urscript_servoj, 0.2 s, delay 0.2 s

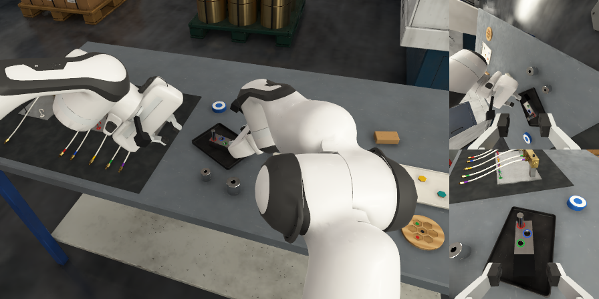R joints -1 37 19 96 64 35 71, 765 -114 83, 27 74 -62, 94 -35 0, 56. L joints 20 4 6 118 54 47 10, 586 25 237, 6 -69 -72, -30 68 -67, 36. Camera -16 -275 824, 68 18 -71, 20 -98 -6
servoj([-0.0214, 0.6381, 0.3243, 1.6782, 1.1145, 0.6194, 1.2464]) # right
rq_move(77) # right
servoj([0.3489, 0.0676, 0.1000, 2.0572, 0.9365, 0.8222, 0.1778]) # left
rq_move(139) # left

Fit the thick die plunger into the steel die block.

servoj([-0.0404, 0.5224, 0.3044, 1.7199, 1.0716, 0.6894, 1.3242]) # right
